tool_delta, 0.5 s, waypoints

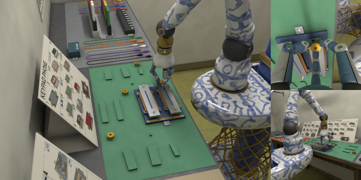R 115 715 977, 1 100 0, 90 -1 -43, 20, tips 0 -19 147, 15 8 147, -17 9 147. Base. Camera 768, -1 62 79, 100 1 0

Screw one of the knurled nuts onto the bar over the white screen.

R500501499500500493502t500498500i502501500m499501500 B500500500
